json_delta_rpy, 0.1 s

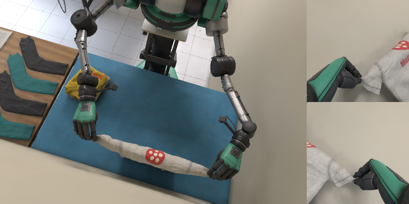R 782 -139 319, 70 25 -66, 63 21 75, 0, tips 14 43 124, 24 52 126, 5 48 124, -13 47 122, -28 49 109. L 793 329 316, 67 -33 -67, -60 29 -75, 0, tips 10 -41 125, 17 -51 125, 4 -53 127, -12 -47 122, -28 -48 109. Base. Camera 854 52 1031, -36 0 -93, -25 96 9

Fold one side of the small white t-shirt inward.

{"right": {"position": {"x": -4.5, "y": -0.5, "z": -5.0}}, "left": {"position": {"x": -4.5, "y": -0.7, "z": -4.7}}}
